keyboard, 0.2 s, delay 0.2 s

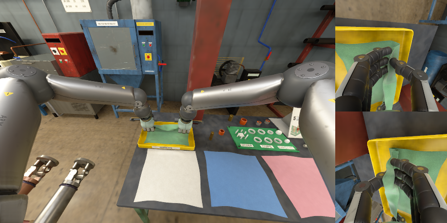R 99 510 499, 3 89 45, -6 45 -89, 0, tips 0 -4 142, 23 8 147, 0 11 146, -23 8 147. L -108 510 514, 3 89 45, 6 -45 89, 0, tips 0 6 143, 23 -8 147, 0 -11 146, -23 -8 147. Base. Head 6 37. Camera 562, 0 61 79, 100 0 0

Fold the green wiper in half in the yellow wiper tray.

R> f4 s8 i2 L> f3 s8 i2
